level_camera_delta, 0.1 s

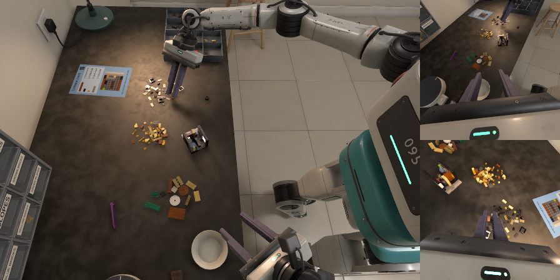R -107 755 597, -29 83 -48, -86 0 51, 14. L 84 621 104, -42 71 57, 80 0 60, 50. Camera 1543, 4 88 47, 100 -4 0

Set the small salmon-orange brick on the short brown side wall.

R501512499501500500500 L500500500
